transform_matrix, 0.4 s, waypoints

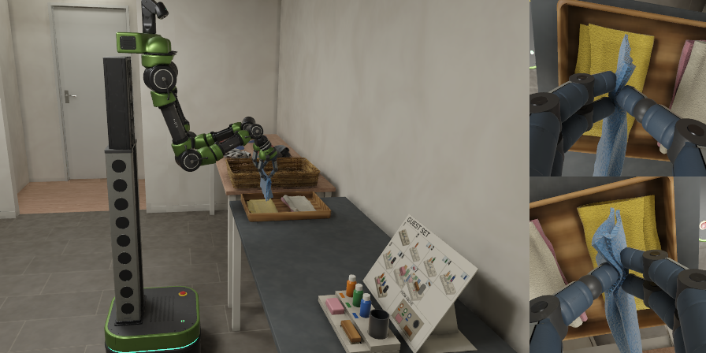R 579 -101 1012, 0 0 -100, -99 11 0, 0, tips 0 -8 146, 12 10 147, -12 9 147. L 580 97 1013, 0 1 -100, 100 7 0, 0, tips 0 8 146, 12 -9 147, -12 -9 147. Base. Camera 182 -2211 1632, 17 95 -28, 98 -17 3
right matrix: -0.107 -0.994 -0.005 0.579 -0.994 0.107 0.002 -0.101 -0.002 0.005 -1.000 1.012; gripper: 0.000; thumb: 0.000 -0.008 0.146; index: 0.012 0.010 0.147; middle: -0.012 0.009 0.147
left matrix: -0.070 0.998 0.003 0.580 0.997 0.070 0.007 0.097 0.007 0.003 -1.000 1.013; gripper: 0.000; thumb: 0.000 0.008 0.146; index: 0.012 -0.009 0.147; middle: -0.012 -0.009 0.147
base: 0.000 0.000 0.000

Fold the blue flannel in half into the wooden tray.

right matrix: -0.107 -0.994 -0.003 0.578 -0.994 0.107 0.001 -0.101 -0.001 0.003 -1.000 1.013; thumb: 0.000 0.016 0.133; index: 0.012 -0.009 0.138; middle: -0.012 -0.009 0.139
left matrix: -0.071 0.997 0.004 0.578 0.997 0.071 0.006 0.097 0.006 0.005 -1.000 1.013; thumb: 0.000 -0.016 0.133; index: 0.012 0.011 0.138; middle: -0.012 0.010 0.138
